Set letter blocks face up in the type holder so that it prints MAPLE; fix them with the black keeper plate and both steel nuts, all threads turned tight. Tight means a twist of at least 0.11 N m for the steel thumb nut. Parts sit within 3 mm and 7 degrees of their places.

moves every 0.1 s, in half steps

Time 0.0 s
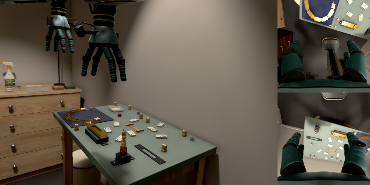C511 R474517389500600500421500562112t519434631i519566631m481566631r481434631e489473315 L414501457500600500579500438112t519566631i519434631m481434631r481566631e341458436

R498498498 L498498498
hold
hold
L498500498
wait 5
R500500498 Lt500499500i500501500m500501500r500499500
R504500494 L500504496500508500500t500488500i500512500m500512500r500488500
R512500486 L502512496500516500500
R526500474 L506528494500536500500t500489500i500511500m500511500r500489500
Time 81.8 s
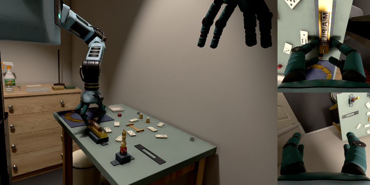C511 R546491351500600500465500594112t519434631i519566631m481566631r481434631e493452298 L454572440502600499420501439030t518527631i519481632m481480609r481520609e440484508

Lt500493500i500498499
hold
Lt500496500i500501500
hold
hold
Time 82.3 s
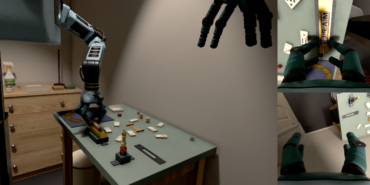C511 R546491351500600500465500594112t519434631i519566631m481566631r481434631e493452298 L454572440502600499420501439024t518520631i519480631m481480609r481520609e440484508

L498490502t500511493i500488489m500494502r500506501
L498478500t500509482i500491482
L504462498t500506483i500493483m500495501
L512456492t499500487i500500487
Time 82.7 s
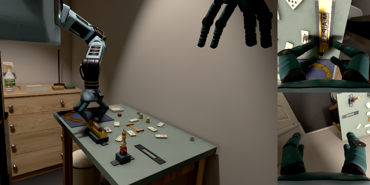C511 R546491351500600500465500594112t519434631i519566631m481566631r481434631e493452298 L454570440502600499420501439039t519528616i519473617m481475610r481525610e440483509

L534462480t499505501i500496500m500502499r500498499
L558476465500502502500t500496500i500508498m500511495r500489495
L589490449t500498499i500502499m500503499r500498499
L615496433t500489493i500513492m500509495r500491495
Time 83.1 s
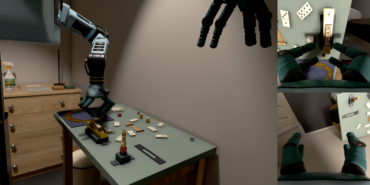C511 R546491351500600500465500594112t519434631i519566631m481566631r481434631e493452298 L460565437502600499420501440037t519528615i519474614m481479608r481520608e445481505

L635496421500500500500t500500497i500498497m500494502r500506502
L645496413500500500500t500502498
L651496408t500504500
L653496406i500497500
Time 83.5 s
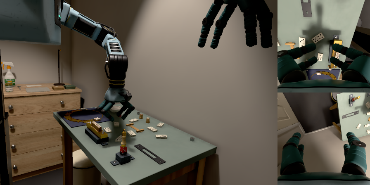C511 R546491350500600500465500594112t519434631i519566631m481566631r481434631e493452298 L481565425500600500420500440033t519525610i519476610m481477609r481523609e457483490

L645496411m500498501r500502501
L633498419498500498500
L607508435
L582520451
